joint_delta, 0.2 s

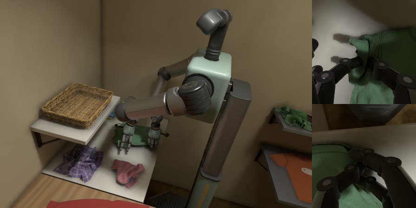R joints 54 25 -110 107 -64 -41 73, 274 -89 841, -1 0 -100, -8 100 0, 0, tips 0 -5 145, 23 -12 140, 0 11 148, -23 -10 140. L joints 59 -1 -103 71 -72 -41 -75, 462 -15 857, 23 16 -96, 54 -84 -1, 2, tips 0 12 143, 23 -75 146, 0 -8 145, -23 -75 146. Torso joints 934. Base. Camera 49 944 1833, 20 -82 -53, -94 -31 13

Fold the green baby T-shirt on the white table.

R519479483506488505538501t500526482i500500500m500477490r500499499 L510515497538487492502498t500490496i500498499m500515493r500498499 B500500500
